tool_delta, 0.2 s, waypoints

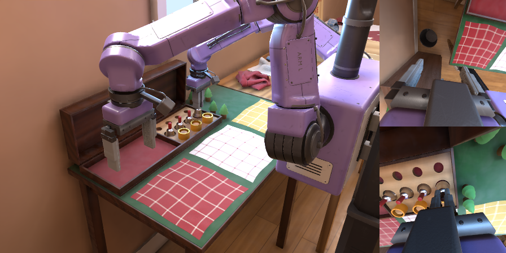R 36 624 1229, 0 100 0, 61 0 79, 12. L -120 425 611, 0 100 0, 61 0 79, 94. Base. Camera 692, 0 51 86, 100 0 0

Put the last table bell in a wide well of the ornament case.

R500500508500500500497 L500500500 B500500500
